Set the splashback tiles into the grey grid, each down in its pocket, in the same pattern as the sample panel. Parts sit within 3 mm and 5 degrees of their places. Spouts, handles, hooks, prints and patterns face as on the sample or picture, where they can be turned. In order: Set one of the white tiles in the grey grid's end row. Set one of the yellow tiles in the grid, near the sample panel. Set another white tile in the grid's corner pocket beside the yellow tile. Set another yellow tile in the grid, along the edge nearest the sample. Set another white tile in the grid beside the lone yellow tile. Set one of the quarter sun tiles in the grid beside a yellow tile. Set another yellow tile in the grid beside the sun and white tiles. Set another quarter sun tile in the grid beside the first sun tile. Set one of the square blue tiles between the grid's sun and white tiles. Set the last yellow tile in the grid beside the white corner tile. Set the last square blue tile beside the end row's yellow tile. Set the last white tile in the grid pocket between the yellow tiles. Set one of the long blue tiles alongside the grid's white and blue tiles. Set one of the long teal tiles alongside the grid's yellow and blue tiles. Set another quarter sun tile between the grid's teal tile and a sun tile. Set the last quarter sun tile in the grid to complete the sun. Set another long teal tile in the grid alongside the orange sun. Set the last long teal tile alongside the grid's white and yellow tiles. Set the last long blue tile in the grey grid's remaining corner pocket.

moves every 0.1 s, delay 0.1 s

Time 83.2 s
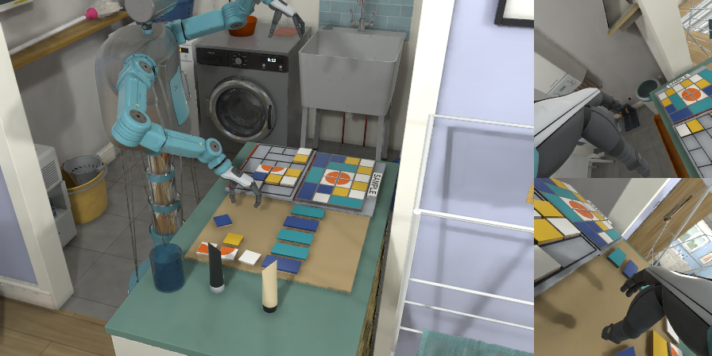C531 R479747631506600498594494467071t515504624i521589625m504590625e396663612 L520639755500600500400500505096t515512623i521394624m504394625e468633809

R488500439
R489500444500500502500
R490500451500500503500
R493505464
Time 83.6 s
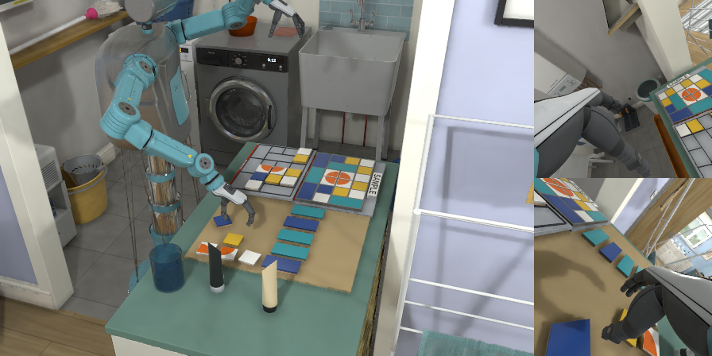C531 R473747606503600499594497466071t515504624i521589625m504590625e390657611 L520638755500600500400500505096t515512623i521394624m504394625e468633809

R496510477
R498511489501500501500
R499508496
R500506500
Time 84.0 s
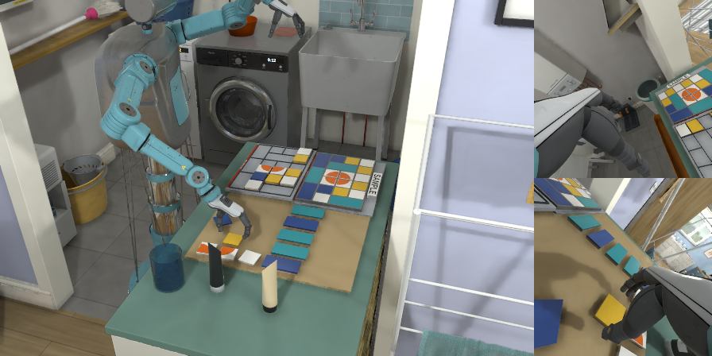C531 R471750595500600500594500466071t515504624i521589625m504590625e391658611 L520639755500600500400500505096t515512623i521394624m504394625e468633809

R500504500
R500502500
R500501500
hold
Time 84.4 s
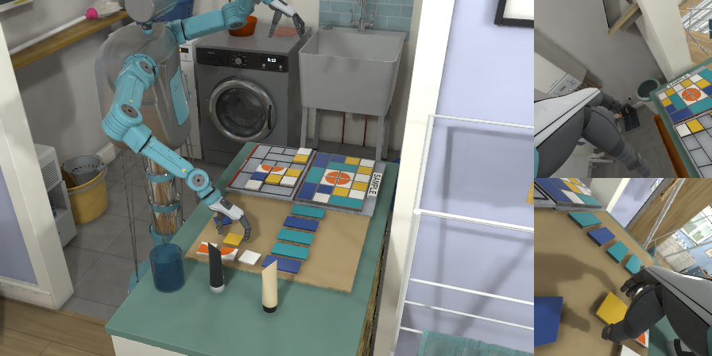C531 R471752594500600500594500466071t515504624i521589625m504590625e392659611 L520639755500600500400500505096t515512623i521394624m504394625e468633809

hold
R500508501t500503500i500497500m500497500
R500515501t500508500i500491500m500492500
R500513500t500512500i500488500m500488500
